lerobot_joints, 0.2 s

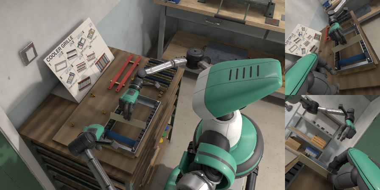R joints 85 47 -79 103 143 -42 -64, 462 35 103, -7 60 -80, 0 80 60, 0, tips 15 41 124, 23 53 125, 7 53 125, -10 42 56, -22 42 51. L joints 125 73 -94 100 128 -78 -40, 471 257 200, 0 -6 -100, -33 94 -6, 12, tips 15 -28 124, 15 -66 126, 7 -44 74, -10 -40 66, -21 -39 60. Torso joints 202. Base. Camera 121 662 1080, 26 -60 -75, -91 -40 1
{"right_j1.pos": 85.3, "right_j2.pos": 47.0, "right_j3.pos": -78.5, "right_j4.pos": 102.8, "right_j5.pos": 142.7, "right_j6.pos": -42.4, "right_j7.pos": -64.1, "right_grip.pos": 0, "right_thumb_x.pos": 14.8, "right_thumb_y.pos": 40.6, "right_thumb_z.pos": 123.7, "right_index_x.pos": 23.2, "right_index_y.pos": 52.7, "right_index_z.pos": 124.9, "right_middle_x.pos": 6.6, "right_middle_y.pos": 52.9, "right_middle_z.pos": 124.8, "right_ring_x.pos": -10.4, "right_ring_y.pos": 42.2, "right_ring_z.pos": 55.9, "right_little_x.pos": -22.0, "right_little_y.pos": 41.9, "right_little_z.pos": 50.8, "left_j1.pos": 125.3, "left_j2.pos": 73.3, "left_j3.pos": -94.2, "left_j4.pos": 100.1, "left_j5.pos": 127.9, "left_j6.pos": -78.1, "left_j7.pos": -40.5, "left_grip.pos": 13, "left_thumb_x.pos": 15.1, "left_thumb_y.pos": -27.6, "left_thumb_z.pos": 124.2, "left_index_x.pos": 15.0, "left_index_y.pos": -66.2, "left_index_z.pos": 125.5, "left_middle_x.pos": 6.6, "left_middle_y.pos": -43.6, "left_middle_z.pos": 74.2, "left_ring_x.pos": -9.9, "left_ring_y.pos": -40.5, "left_ring_z.pos": 65.6, "left_little_x.pos": -21.4, "left_little_y.pos": -39.3, "left_little_z.pos": 59.7, "t1.pos": 201.6, "forward.pos": 0.0, "left.pos": 0.0, "turn_left.pos": 0.0}

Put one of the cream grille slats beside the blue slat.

{"right_j1.pos": 79.6, "right_j2.pos": 43.2, "right_j3.pos": -75.2, "right_j4.pos": 101.4, "right_j5.pos": 140.9, "right_j6.pos": -40.0, "right_j7.pos": -65.3, "right_grip.pos": 0, "right_thumb_x.pos": 16.9, "right_thumb_y.pos": 55.3, "right_thumb_z.pos": 118.1, "right_index_x.pos": 21.5, "right_index_y.pos": 45.2, "right_index_z.pos": 121.9, "right_middle_x.pos": 5.4, "right_middle_y.pos": 46.3, "right_middle_z.pos": 121.0, "right_ring_x.pos": -10.6, "right_ring_y.pos": 42.5, "right_ring_z.pos": 55.8, "right_little_x.pos": -21.2, "right_little_y.pos": 41.0, "right_little_z.pos": 51.5, "left_j1.pos": 125.1, "left_j2.pos": 73.4, "left_j3.pos": -94.4, "left_j4.pos": 100.2, "left_j5.pos": 127.9, "left_j6.pos": -77.9, "left_j7.pos": -40.5, "left_grip.pos": 13, "left_thumb_x.pos": 15.3, "left_thumb_y.pos": -27.2, "left_thumb_z.pos": 124.2, "left_index_x.pos": 14.8, "left_index_y.pos": -65.9, "left_index_z.pos": 125.5, "left_middle_x.pos": 6.6, "left_middle_y.pos": -43.9, "left_middle_z.pos": 73.8, "left_ring_x.pos": -9.9, "left_ring_y.pos": -40.6, "left_ring_z.pos": 65.6, "left_little_x.pos": -21.2, "left_little_y.pos": -39.3, "left_little_z.pos": 59.8, "t1.pos": 202.9, "forward.pos": 0.1, "left.pos": 0.1, "turn_left.pos": 0.0}
